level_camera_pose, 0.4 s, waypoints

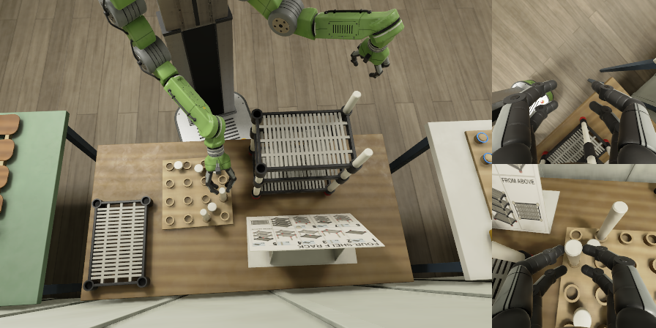R -69 1156 313, 11 76 -64, -99 0 -17, 25, tips 18 -21 146, 18 20 146, -18 19 146, -18 -19 145. L 459 950 720, 18 96 20, 74 0 -67, 52, tips 18 34 147, 18 -34 146, -18 -34 146, -18 34 147. Base. Camera 1266, 2 94 33, 100 -2 0
R483789328511576436401500483025t500500500i500500500m500500500r500500500 L615737430518596520574500433052t500500500i500500500m500500500r500500500 B500500500

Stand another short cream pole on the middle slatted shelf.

R483790328511576436401500483030t500498501i500503501m500498501r500503501 Lt500500499
